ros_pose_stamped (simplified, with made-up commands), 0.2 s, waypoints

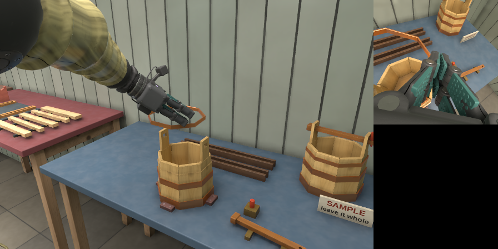R 690 -313 301, 74 -24 -63, -36 -93 -7, 1. Camera 273 -903 563, 54 75 -37, 80 -59 -3
pose: {position: {x: 0.6903, y: -0.3130, z: 0.3007}, orientation: {x: 0.883, y: -0.181, z: 0.430, w: 0.050}}
gripper: {position: 0.0014}

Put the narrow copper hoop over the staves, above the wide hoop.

pose: {position: {x: 0.6925, y: -0.3388, z: 0.2642}, orientation: {x: 0.879, y: -0.200, z: 0.428, w: 0.059}}
gripper: {position: 0.0001}
